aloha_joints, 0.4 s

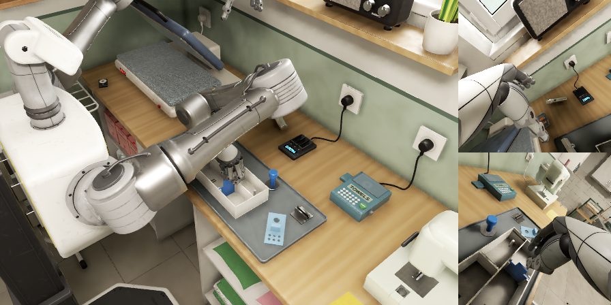R joints 104 27 -106 106 -88 98 -6, 465 -85 113, 4 -8 -100, 21 -97 8, 14, tips 16 35 134, 26 66 135, 6 66 136, -11 44 71. L joints 103 53 -58 100 80 -98 68, 666 114 503, 0 0 -100, -100 0 0, 104, tips 9 10 133, 25 -112 135, 6 -113 135, -11 -113 131. Torso joints 728. Camera -45 -727 938, 46 59 -66, 78 -62 -1
[1.805, 0.918, -1.006, 1.741, 1.391, -1.712, 1.185, 1.00, 0.009, 0.010, 0.133, 0.025, -0.112, 0.135, 0.006, -0.113, 0.135, -0.011, -0.113, 0.131, 1.818, 0.469, -1.847, 1.853, -1.533, 1.706, -0.109, 0.14, 0.016, 0.035, 0.134, 0.026, 0.066, 0.135, 0.006, 0.066, 0.136, -0.011, 0.044, 0.071, 0.728]

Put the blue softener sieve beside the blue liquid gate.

[1.806, 0.917, -1.007, 1.740, 1.391, -1.712, 1.185, 1.00, 0.009, 0.010, 0.133, 0.025, -0.112, 0.135, 0.006, -0.113, 0.135, -0.011, -0.113, 0.131, 1.870, 0.644, -1.906, 2.133, -1.865, 1.562, -0.476, 0.26, 0.015, 0.029, 0.134, 0.026, 0.072, 0.135, 0.006, 0.072, 0.136, -0.011, 0.044, 0.071, 0.728]
